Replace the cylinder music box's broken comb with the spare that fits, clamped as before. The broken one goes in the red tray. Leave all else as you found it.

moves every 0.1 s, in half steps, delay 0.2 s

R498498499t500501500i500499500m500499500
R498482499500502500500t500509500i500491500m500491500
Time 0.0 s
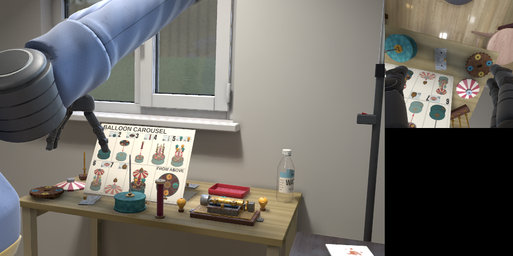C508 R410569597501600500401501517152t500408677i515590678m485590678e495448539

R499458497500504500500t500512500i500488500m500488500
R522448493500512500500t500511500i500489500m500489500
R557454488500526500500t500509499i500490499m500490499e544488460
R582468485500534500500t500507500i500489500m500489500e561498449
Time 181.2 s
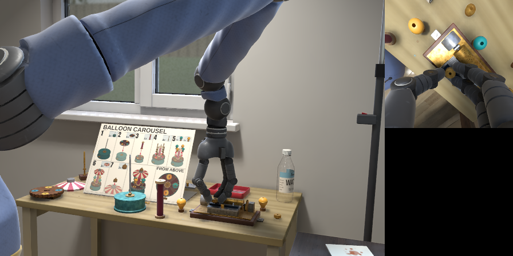C508 R518599566500600500592500539013t500481677i515516678m485515679e540454474

R497498501500556500500t500510497i500494498m500493497
R497498501500586500500i500494498
R497496501500598500500e517528497
R499496502499598502500
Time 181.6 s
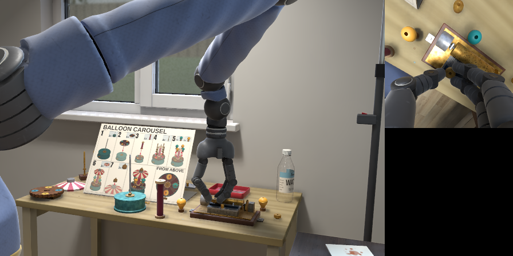C508 R518599566500600500599500511009t500483676i515515678m485514678e541456473

R499498502499596502500
R499498502500594500500e513528499
R499496502500594500500
R500496500500594500500
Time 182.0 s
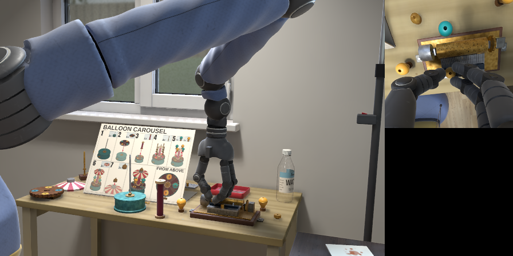C508 R518599566500600500580500441009t500483676i515515678m485513678e545462472

R500498500500594500500e510524499
R500498500500594500500
R501496498500594500500
R501498498499594502500e510526499
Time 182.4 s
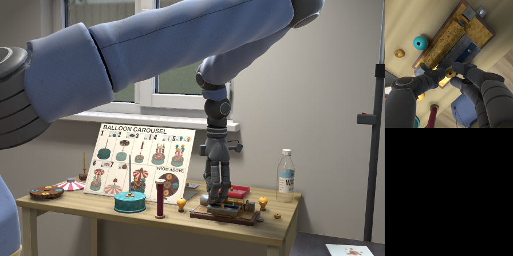C508 R519599567500600500521500402009t500483676i515515678m485514678e547467471

R501498498499594502500
R499498497498594499500
R499498497498592499500e507522500
R499498497499594502500
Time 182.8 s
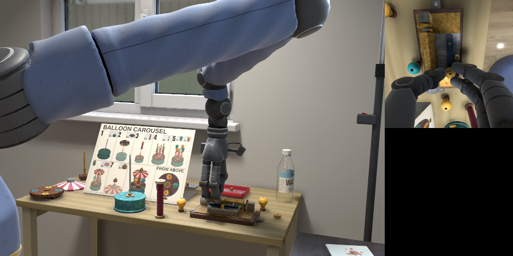C508 R519599567500600500451500413009t500483676i515514678m485514678e550472469

R498496496499594502500e509520494
R499498494500594500500
R498498496500594500500
R498498496499594502500e506522502
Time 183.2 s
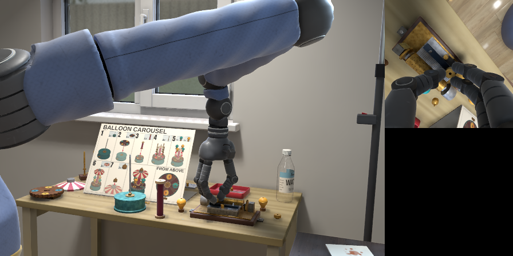C508 R520599566500600500406500467008t500483676i515514678m485514678e551476468

R496498495499594502500
R496498495499594502500e506518499
R496498495499594502500
R495498497500594500500
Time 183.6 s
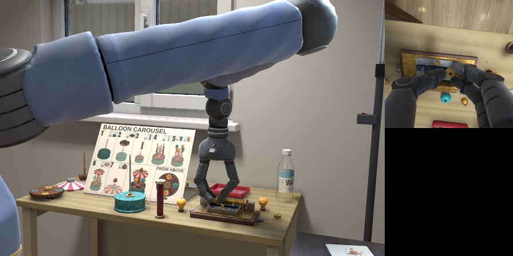C508 R520599566500600500407500538008t500483676i515514678m485514678e553481467

R495498497500592500500e504518501
R495498497499592502500
R494496498499594502500
R494498498499594502500t500508497i500494498m500493498e503520502
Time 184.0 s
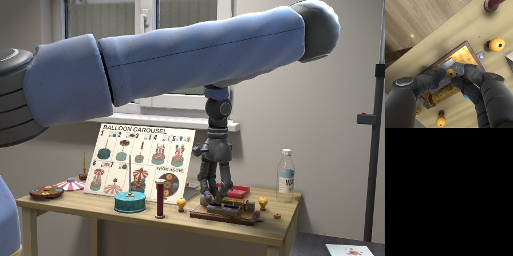C508 R519599565500600500455500589008t500484676i515515678m485514678e554484467

R496498499499594502500
R494496501500594500500e503512499
R494498501500594500500
R494498501500592500500
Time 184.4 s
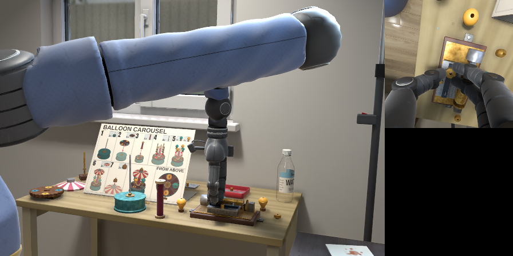C508 R519599565499600500526500597008t500484676i515515678m485514678e555488466

R497498501500568500500
R497498501500530500500
R498498499e500498500
hold
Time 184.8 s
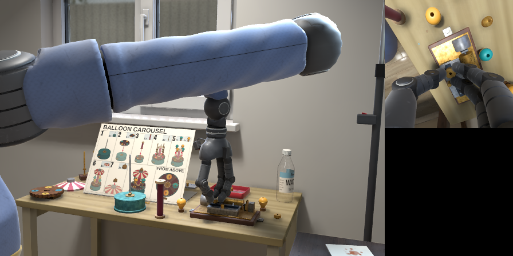C508 R518599566500600500575500567008t500484676i515515678m485514678e556491467

hold
Rt500506498i500496498m500495498
Rt500503499i500498499m500497499e499498502
R498496499t500499500i500501500m500501500e497488501
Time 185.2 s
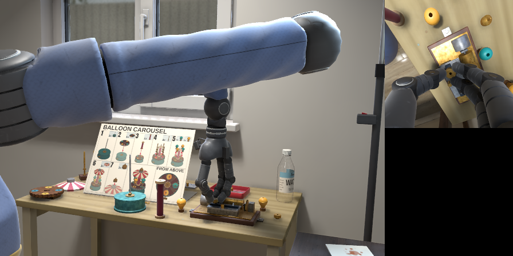C508 R518599566500600500575500566008t500484676i515515678m485514678e556490467

R497490501500498500500t500499500i500502500m500502500e497480498
R497488498500492500500t500498500i500503500m500503500e494480501
R498488499500458500500t500496500i500504500m500504500e496482499
R498494499500422500500i500504500m500506500e497488501
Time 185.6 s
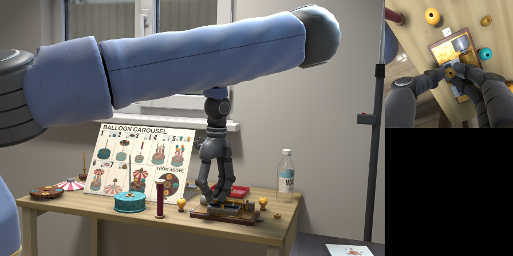C508 R518598566500600500574500568011t500482676i515517678m485516678e555487467

R499496497501408498500t500497500
R501496498501406498500t500498500i500502500m500503500e497488501
R500496500501408498500
R500498500501406498500e495488504
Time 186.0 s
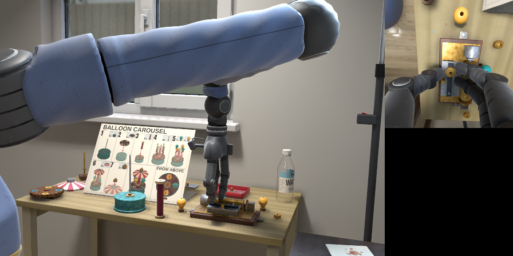C508 R519597565500600500525500597020t500478677i515520678m485521678e554483467

R500498500500406500500
R500496500500406500500e494486506
R500496500501406498500
R500496500501406498500
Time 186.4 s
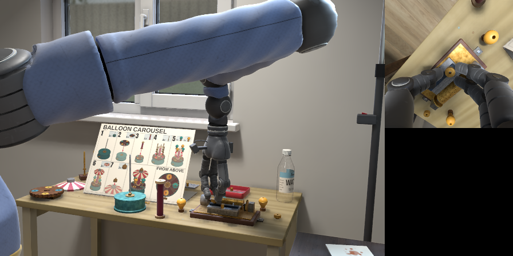C508 R519597566499600500455500589021t500478677i515521678m485521678e553479467

R499496502501406498500e491482506
R499496502501410498500e494492506
R497496501501414498500
R497498501500412500500
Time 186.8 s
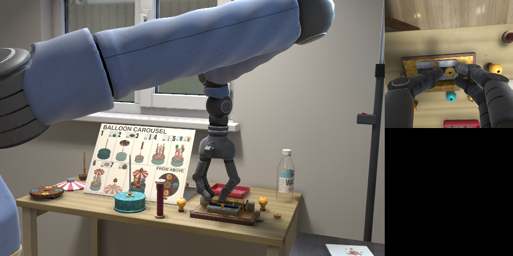C508 R520597566500600500411500545021t500477677i515521678m485521678e551475468

R499496502501408498500
R497496501501408498500e492484509
R497496501501406498500
R496498502501406498500
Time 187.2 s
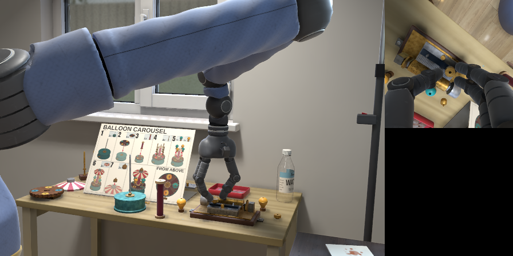C508 R520597566500600500405500470021t500477677i515521678m485521678e551474468

R497498501501406498500e489484509
R497496501501408498500
R494496501501408498500
R496496499500406500500e489480509
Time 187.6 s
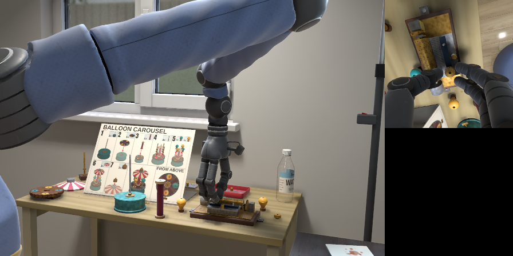C508 R519597567500600500442500419021t500477677i515521678m485521678e548469470

R496496499500406500500
R497496498501406498500
R497498498501404498500e488482507
R497496498501404498500
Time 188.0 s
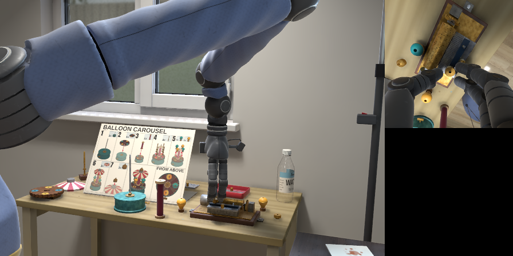C508 R519597567500600500518500402021t500477677i515521678m485521678e546464471

R497496498501404498500e486478507
R497496498500400500500
R495496497500402500500
R498496496501402498500e484478509
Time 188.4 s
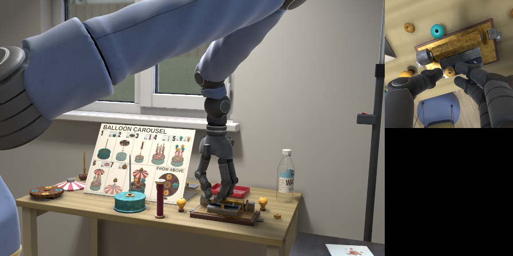C508 R519597566500600500580500441021t500477677i515521678m485521678e543458472

R498496496501402498500
R497498498500402500500e482478512
R499500497500418500500t500501500i500499500m500498500
R498504499500458500500t500504499i500497499m500496499e501506506
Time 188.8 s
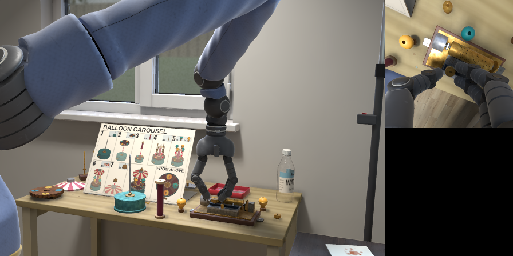C508 R518597566500600500599500512021t500477677i515521678m485522678e539453474

R498506499500490500500t500505500i500495500m500494500e514526500
R498504499m500495500e517528497
Rt500504500i500496500m500495500e514522497
R498496499501502498500t500499500i500496500m500495500
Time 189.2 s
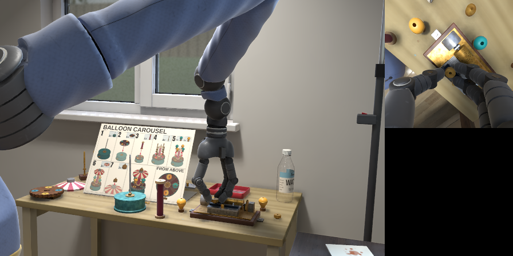C508 R518599566500600500592501540014t500481676i515518678m485517678e538452474

Rt500501500i500499500m500499500
R498498499500502500500t500504498i500498499m500497498
R497498501500518500500t500508497i500496498m500495497
R497498501500556500500t500510496i500495498m500493497
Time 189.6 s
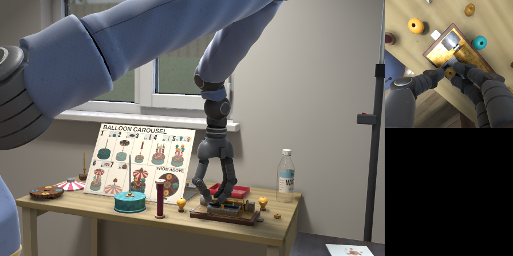C508 R518599566500600500592500539012t500481677i515516678m485515679e540454473

R497498501500586500500t500509497m500494498
R499496502499596502500e517530497
R499496502499598502500
R499498502500596500500
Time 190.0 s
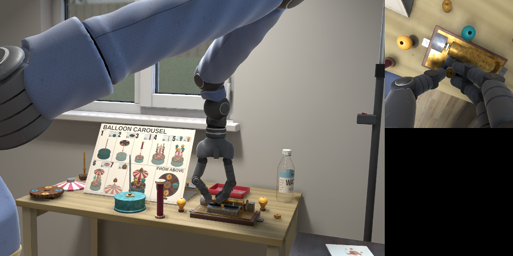C508 R518599566500600500600500492009t500483676i515515677m485514677e542458473

R499498502500594500500e513528499
R500498500500594500500
R500498500500594500500e511526498
R500498500500594500500
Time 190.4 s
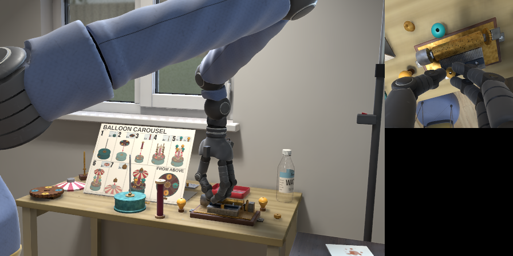C508 R518599567500600500569500428008t500484676i515515677m485514677e545463471

R500498500499594502500
R501498498499594502500i500495498m500495498e510524499
R501498498498594499500
R499498497498594499500
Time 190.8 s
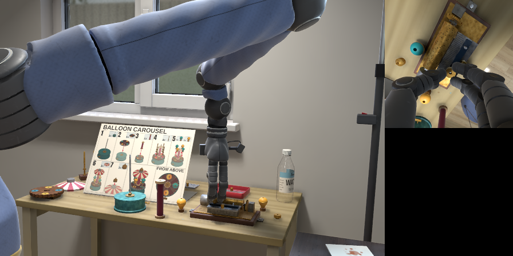C508 R519598567499600501503501400008t500484676i515515677m485513677e548469470

R499500497499594502500t500504498i500498499m500497499e510528499
R499500497499594502500
R498500496500594500500e508522498
R498498496500594500500
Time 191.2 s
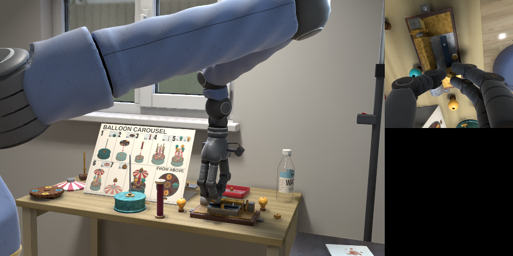C508 R519598567500600500436500423007t500484676i515514677m485513677e550473469

R498498496499592502500
R498500496499594502500e507520497
R498498496497592501500
R496498495497592501500
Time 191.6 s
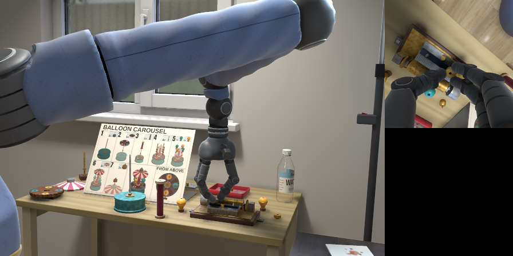C508 R520599566500600500401500485007t500484675i515514677m485513677e552478468

R496500495500594500500e508520496
R495498497500594500500
R495498497499594502500
R495500497499594502500e506520499
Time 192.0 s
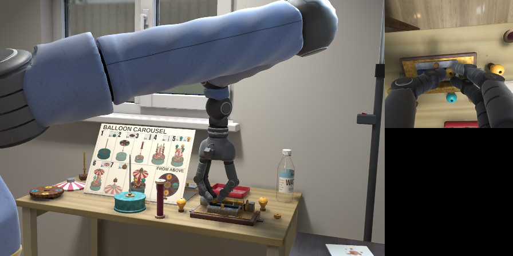C508 R520598566500600500416500554007t500484675i515514677m485514677e553481467

R495500497500592500500
R494498498500592500500
R494500498499594502500t500503500i500499500m500497499e503518502
R496500499499594502500
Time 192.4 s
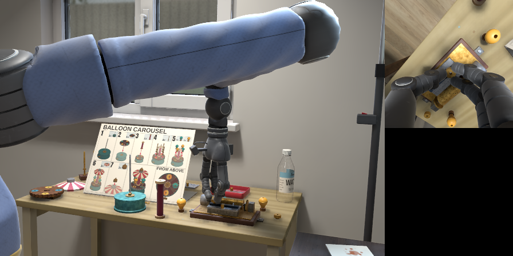C508 R519598565500600500464500593007t500485675i515514677m485514677e554485467

R494498501500592500500
R494500501500594500500e502518504
R496500499499594502500
R496498499500568500500
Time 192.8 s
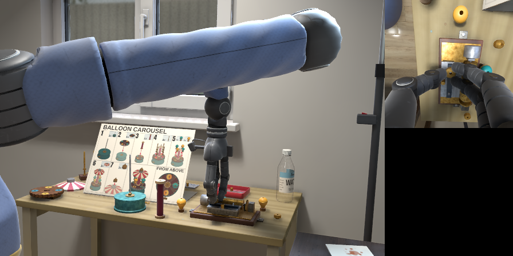C508 R519598565500600500543500590007t500484676i515514677m485514677e555489466

R497500501500530500500
hold
hold
R498498499500500500500
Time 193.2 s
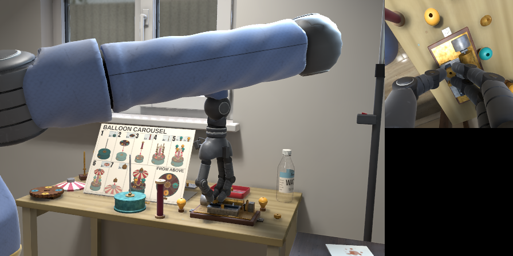C508 R518598566500600500575500566007t500485676i515514677m485514677e556491467

hold
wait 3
R497498501500496500500t500501499i500500501m500499499e497486501
R497494501t500496500i500504501m500504500e494474501
R498490499501490498500t500493501i500506501m500507501e494478501
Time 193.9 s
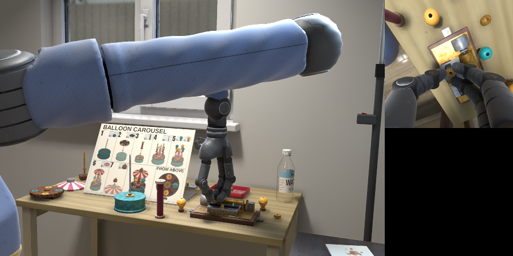C508 R518598566499600500576500565007t500485676i515514677m485514677e556491466

R498492499501460498500t500493501i500507501m500507501e496488502
R498492499501426498500e496488502
R499496497500410500500i500502500e496488502
R498496499500406500500
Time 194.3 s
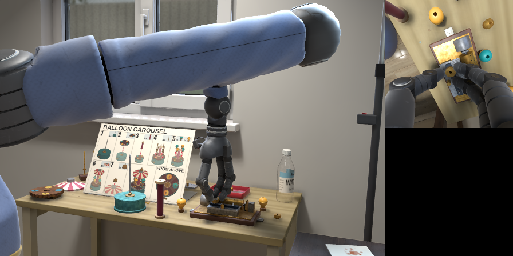C508 R518597566500600500565500576018t500479677i515519678m485519678e555486467

R500496500501406498500e496488502
R500496500501406498500
R500496500501406498500e495488504
R500498500501406498500
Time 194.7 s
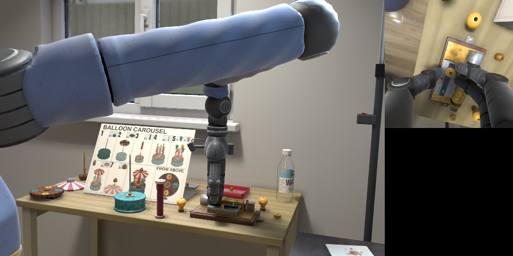C508 R519597565499600500509500600022t500477677i515521678m485521678e554482467

R500496500500406500500e495486504
R500496500500406500500
R499496502501408498500e494486506
R499498502501410498500
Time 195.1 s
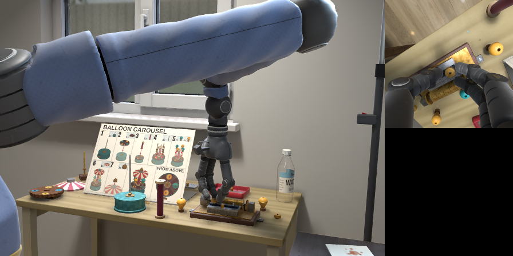C508 R519597565500600500434500575022t500477677i515521678m485521678e553479467

R499496502501412498500
R498498499501412498500
R497496501501408498500
R496496502501408498500
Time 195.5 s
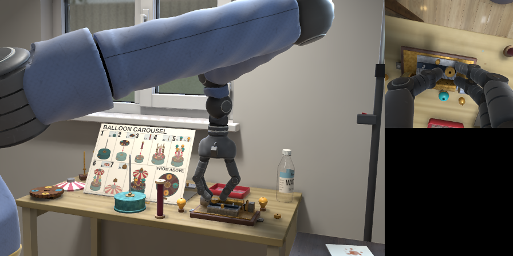C508 R520597566500600500401500515022t500477677i515521678m485521678e551475468

R496496502501406498500
R497496501500406500500e490484508
R497496501500408500500
R497496501501406498500
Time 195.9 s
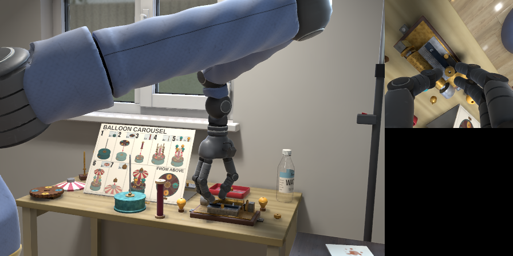C508 R519597566500600500416500446022t500477677i515521678m485521678e550473469

R496496499501406498500e490482508
R496498499501408498500
R496496499501408498500
R496496499501406498500e489482509
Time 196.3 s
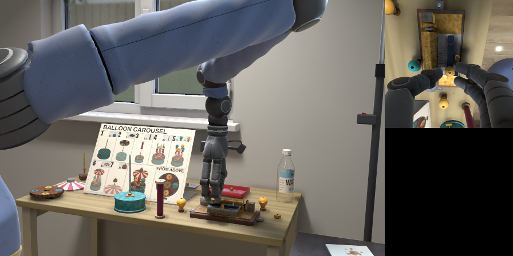C508 R519597567500600500472500404022t500477677i515521678m485521678e548468470

R496498499501404498500
R496496499500404500500e488480507
R498496496500402500500
R498496496501402498500e487478505
